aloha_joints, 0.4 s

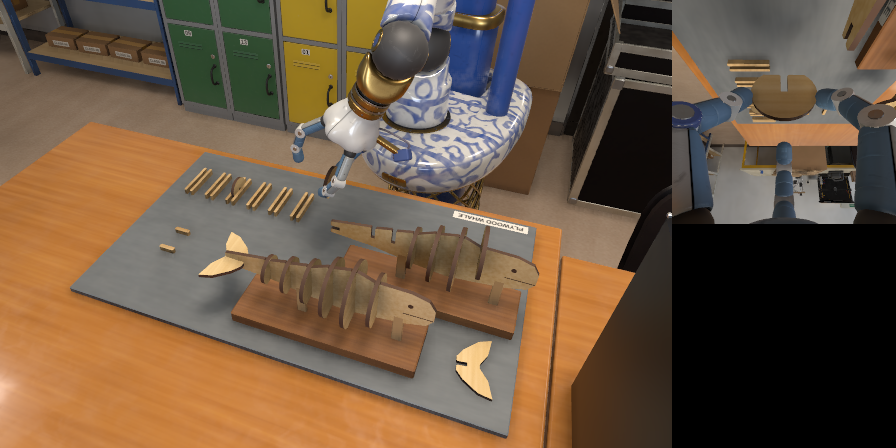R joints -31 16 -14 109 -27 61 50, 473 24 174, 10 -44 -89, 94 -25 23, 68, tips 0 -40 146, 33 22 148, -40 23 146. Torso joints 407. Base. Camera 1045 424 686, -62 -41 -67, -55 84 -1
[-0.536, 0.274, -0.236, 1.908, -0.467, 1.058, 0.866, 0.48, 0.000, -0.040, 0.146, 0.033, 0.022, 0.148, -0.040, 0.023, 0.146, 0.407, 0.000, 0.000, 0.000]

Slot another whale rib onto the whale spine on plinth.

[-0.645, 0.406, -0.172, 1.638, -0.425, 1.266, 0.962, 0.37, 0.000, -0.035, 0.145, 0.029, 0.016, 0.147, -0.040, 0.023, 0.146, 0.407, 0.000, 0.000, 0.000]
